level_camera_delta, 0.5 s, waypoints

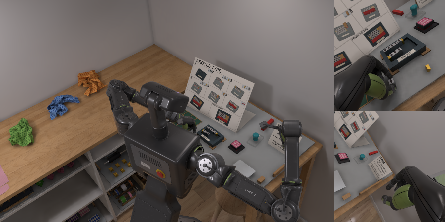R 382 1123 963, 1 100 0, 38 0 93, 6, tips 15 31 125, 16 62 126, 7 44 74, -10 40 66, -21 39 60. L -14 1400 1315, 11 98 -19, -86 0 -51, 5, tips 15 -32 124, 16 -61 125, 6 -44 74, -10 -41 66, -22 -39 60. Base. Camera 1438, -7 67 73, 99 11 0

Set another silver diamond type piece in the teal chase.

R500500500500500500499t500499500i499501500m500500500r500500499l499500499 L500500500500500500495t500493498i501510498m500500498r500500500l501500498 B500500500
